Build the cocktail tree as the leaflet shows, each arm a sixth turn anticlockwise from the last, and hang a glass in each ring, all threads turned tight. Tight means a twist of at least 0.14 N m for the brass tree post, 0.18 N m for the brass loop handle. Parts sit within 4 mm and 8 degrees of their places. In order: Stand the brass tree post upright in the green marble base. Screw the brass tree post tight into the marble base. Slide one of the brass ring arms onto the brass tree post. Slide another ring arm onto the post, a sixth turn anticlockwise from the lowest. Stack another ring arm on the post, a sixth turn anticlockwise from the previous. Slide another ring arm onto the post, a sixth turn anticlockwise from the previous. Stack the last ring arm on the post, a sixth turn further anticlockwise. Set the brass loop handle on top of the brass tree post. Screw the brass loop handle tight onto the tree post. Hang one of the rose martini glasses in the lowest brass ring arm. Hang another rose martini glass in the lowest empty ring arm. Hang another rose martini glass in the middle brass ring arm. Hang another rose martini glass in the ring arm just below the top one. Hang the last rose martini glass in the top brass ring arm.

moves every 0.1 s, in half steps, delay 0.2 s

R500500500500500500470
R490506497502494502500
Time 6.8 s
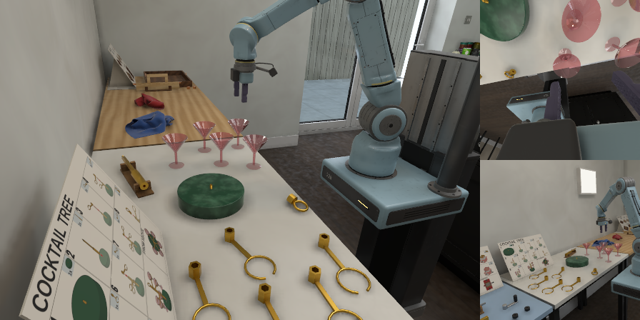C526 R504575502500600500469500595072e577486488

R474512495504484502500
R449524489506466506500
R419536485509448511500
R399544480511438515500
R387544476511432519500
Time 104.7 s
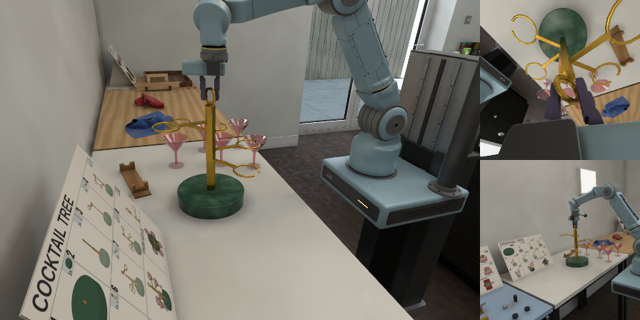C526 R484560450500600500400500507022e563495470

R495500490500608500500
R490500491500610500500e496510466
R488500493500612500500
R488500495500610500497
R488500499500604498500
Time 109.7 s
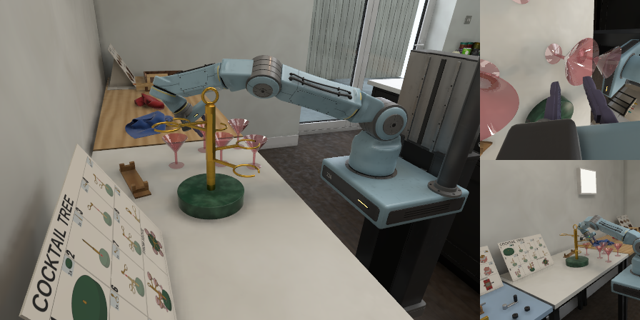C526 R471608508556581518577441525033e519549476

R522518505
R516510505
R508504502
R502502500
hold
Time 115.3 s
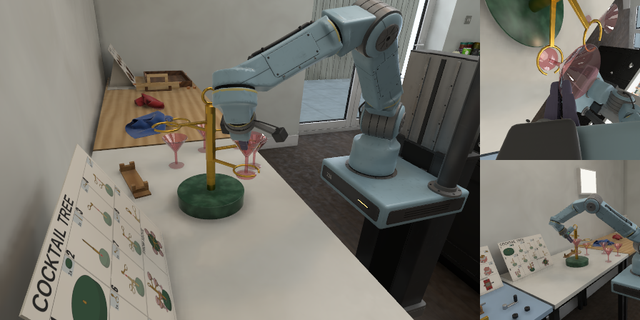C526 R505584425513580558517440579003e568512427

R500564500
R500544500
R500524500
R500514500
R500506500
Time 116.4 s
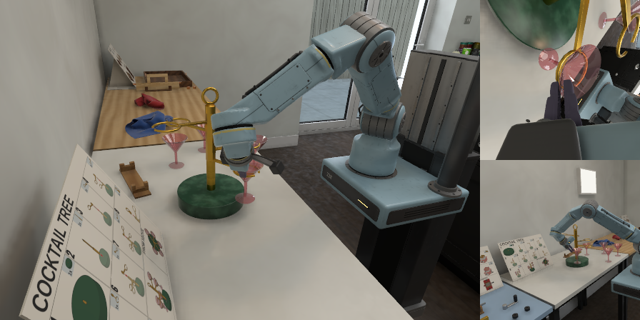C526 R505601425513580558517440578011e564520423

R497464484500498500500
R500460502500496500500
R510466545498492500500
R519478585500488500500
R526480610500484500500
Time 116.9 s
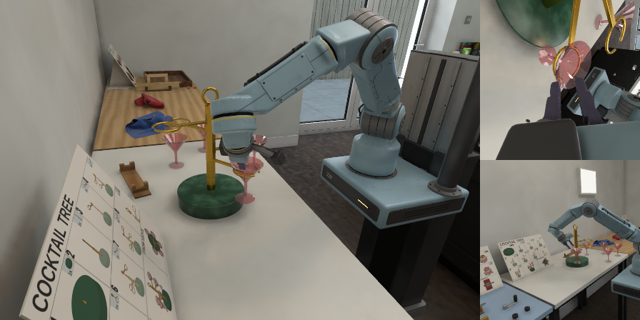C526 R504593423512580558515440579022e566518423

R529480618500484500500
R529482622500484500500
R529484624500484500500
R529492624500484500500
R527506620500484500500
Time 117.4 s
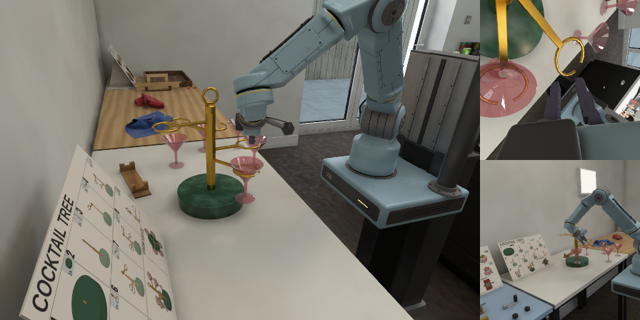C526 R511588454503581559504441581022e574501438

R526530610500484500500
R524552600502486502500
R517570581502488502500
R508576563500490500500
R504560542500492500500
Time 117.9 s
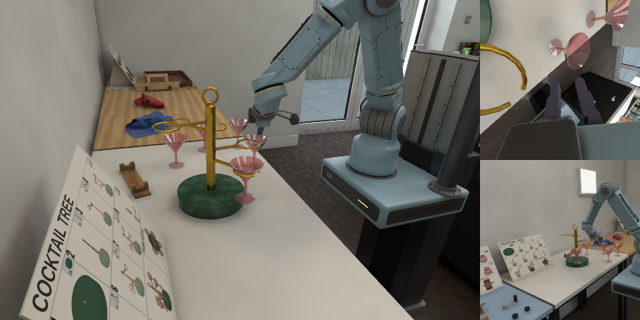C526 R518595484495581559493441580022e577493451

R501536524
R499516510
hold
hold
hold
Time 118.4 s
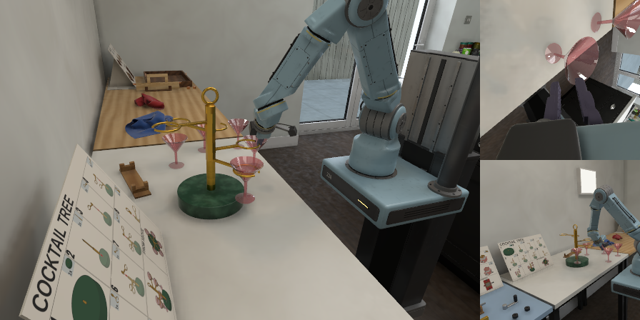C526 R518607492492581559489441580022e568498449

R500506506
R499512512
R497516518
R497520520
R497520522
R497516520
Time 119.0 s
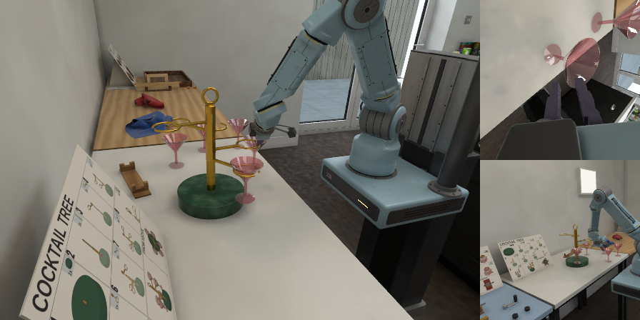C526 R518609495492581559489441580022e566500448

R499510516
R500506508
R500502504
hold
hold
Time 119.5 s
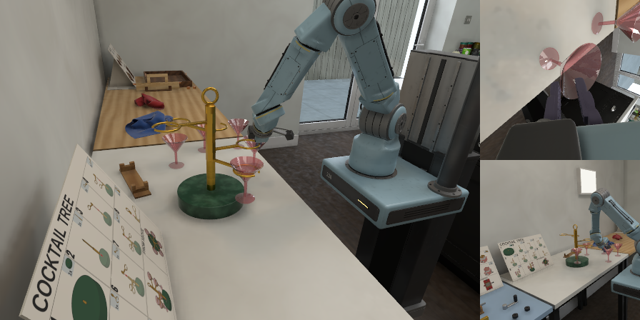C526 R518613499492581559489441580022e562503448

hold
R500500498500500500478
hold
R500500500
hold
hold
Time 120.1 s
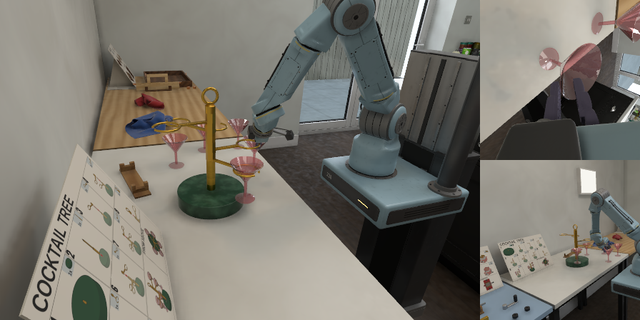C526 R518613499492580559489441580014e562503448

hold
R500496500
R500486500
R498464498
R496438496
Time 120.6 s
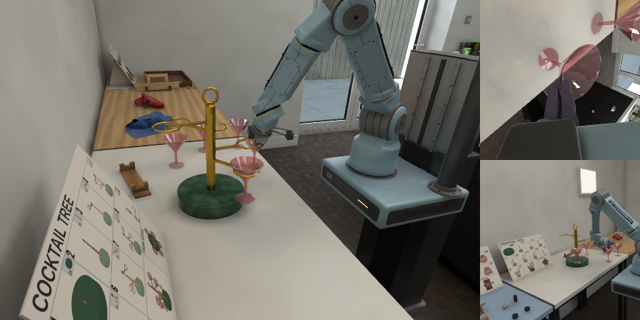C526 R518613500492580559489441580003e562503448

R489414485500492500500
R479396473500478500500
R472390458500460500500
R469394442500444500500
R476402423500436500500
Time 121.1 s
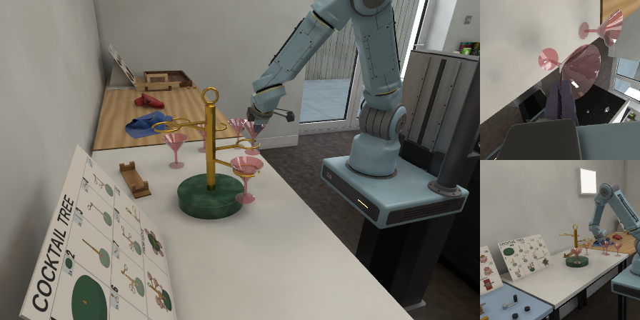C526 R515594496487581558483441579003e576491457

R489412407500436500500
R501432404500448500500
R511456410500466500500
R512482433500482500500
R508500462
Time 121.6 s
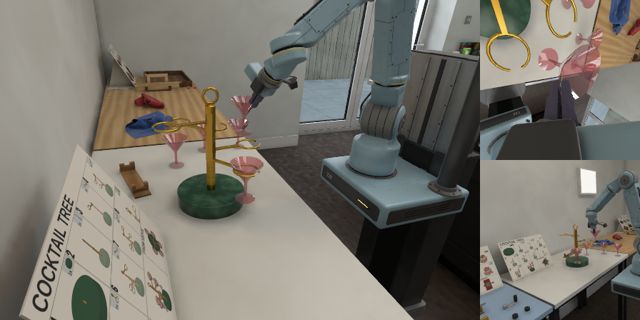C526 R511569475460581543445441559003e597481471

R503508486500498500500
R502506496
hold
R500500500
hold
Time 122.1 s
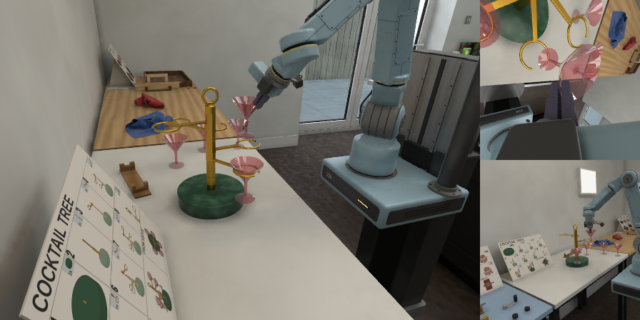C526 R513567465457581540440441554003e599481471

hold
R503500490
R505502480
R506504472
R505504474
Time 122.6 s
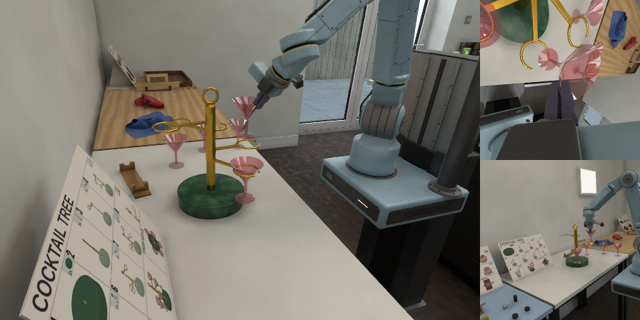C526 R513567464457581540440441554003e599481471

R505506480
R503508488
R500516494
R500526498
R500540500
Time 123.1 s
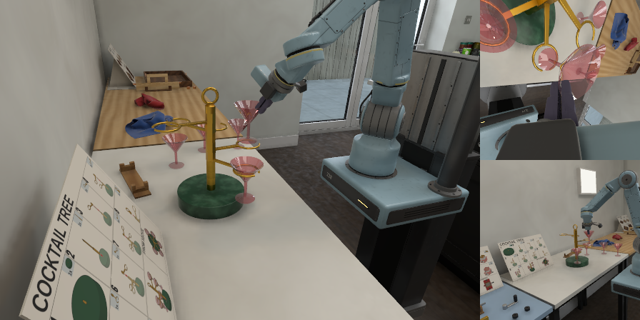C526 R515569458457581540440441554003e598482468

R500554500
R500570500e475520449
R500578500e469524440
R502564498500500502500
R502542500
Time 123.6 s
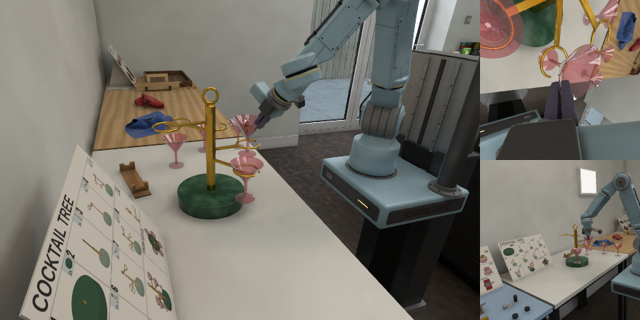C526 R515582458457581540440441554003e593485460

R502524500
R500516500
hold
hold
hold
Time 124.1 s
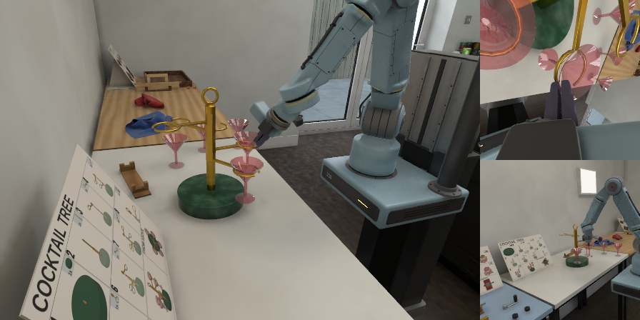C526 R515593458456581540440441554003e588489451

R500502500
hold
hold
hold
R500502500500500500516
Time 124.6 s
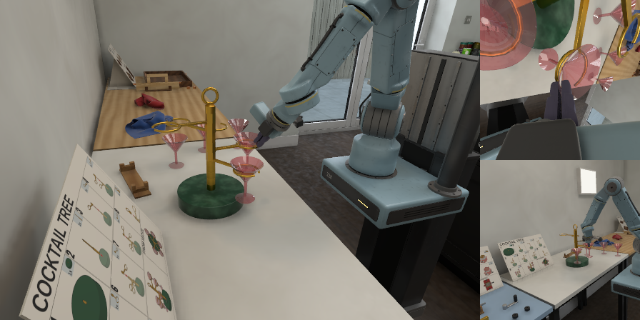C526 R515594458456581540440441554003e588489451

R502500498
R509490490
R517476485
R517462491500504500500
R508452504500508498500
R482460535500514498500
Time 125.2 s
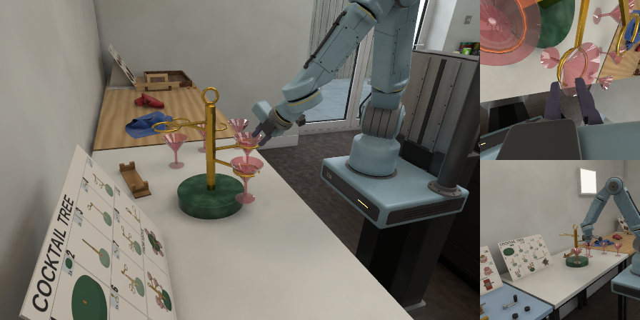C526 R517591456456580540440441554022e590488452

R456472568500520500500
R437488589500524500500
R432498598500526500500
R430506600500528500500
R430510602500528500500
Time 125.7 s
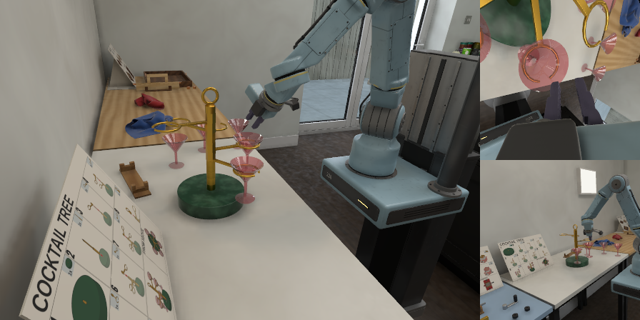C526 R510582468463581546449441563022e588486459

R430516600500526502500
R430520600500526502500
R430526598500526500500
R430532596500526500500
R435542592502528500500
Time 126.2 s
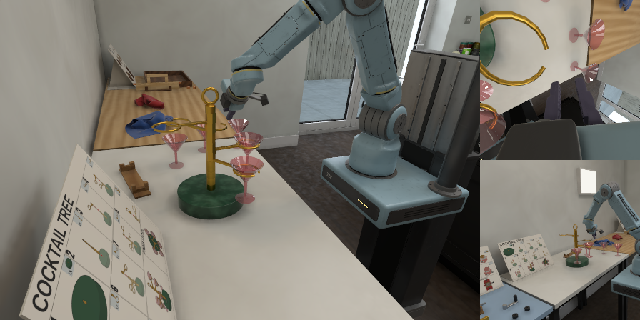C526 R490586496476581553466441574022e568494461

R441550587502526502500
R450560577500522502500
R460562566500516502500
R475550545500510500500
R491532524500504500500
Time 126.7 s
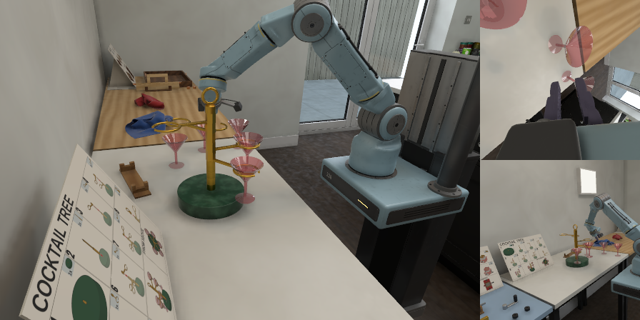C526 R474599521489581558485441580022e543511469

R498514508
hold
R500500498
hold
R500500502
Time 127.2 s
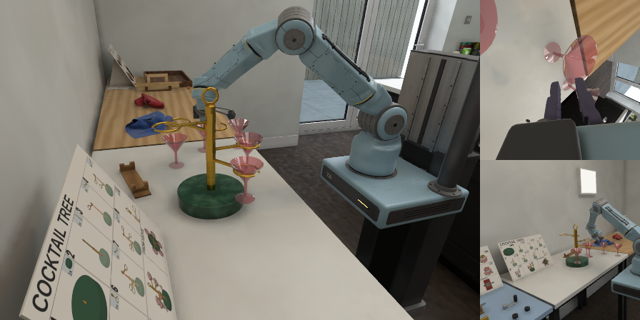C526 R470606527492581558489441580022e537517472

R498506506
R497514510
R497520514
R497524518
R495522522
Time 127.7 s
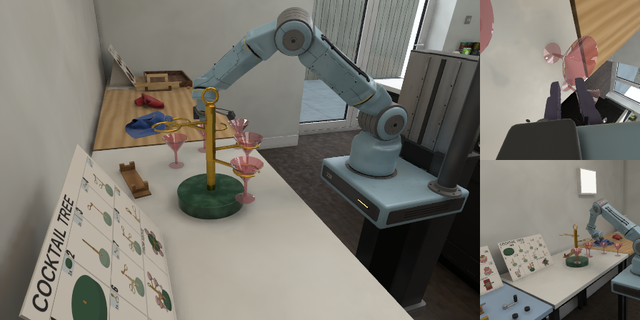C526 R470608528492581558489441580022e536518473

R497518522
R499510516
R499504510
hold
hold
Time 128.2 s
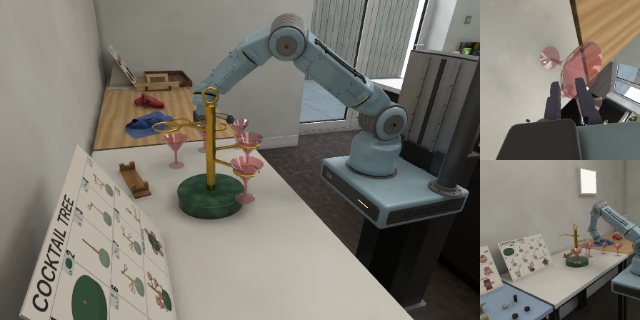C526 R469613534492581558489441580022e533522476

hold
R500500500500500500478
hold
hold
hold
hold
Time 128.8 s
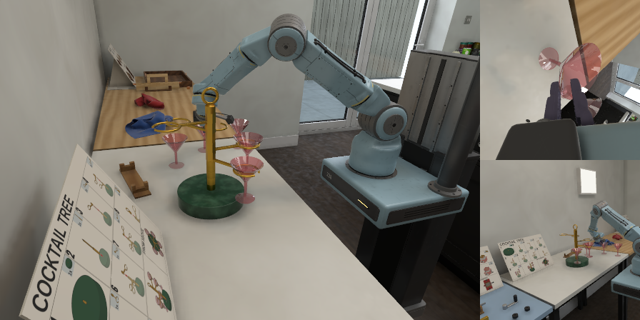C526 R469613534492581558489441580010e533522476

hold
R500496498
R500488498
R502470496
R502446492500496500500
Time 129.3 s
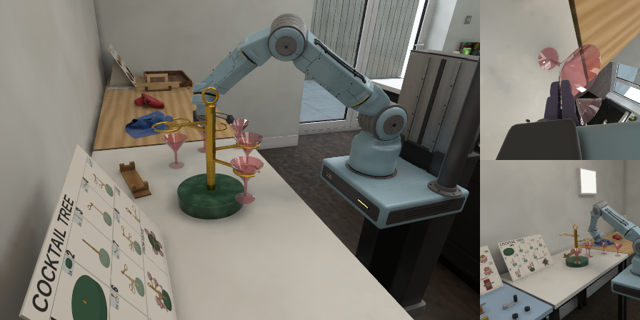C526 R469613534492581558489441580003e533522476

R507426474502490500500
R517414451502482500500
R524412431500476500500
R527412419500472500500
R527412415500468500500
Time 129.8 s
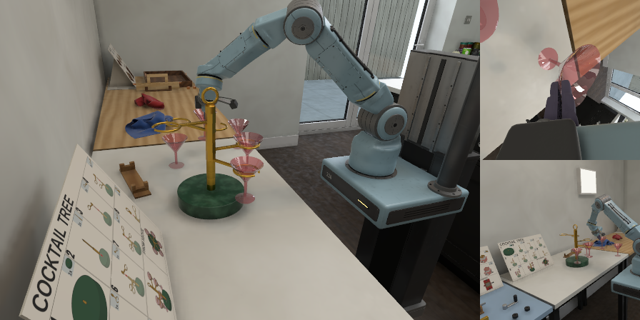C526 R472595526486581558481441578003e542511473

R527412415500468500500
R529412415500468500500
R527414413500468500500
R529420409500468498500
R529428407498468498500
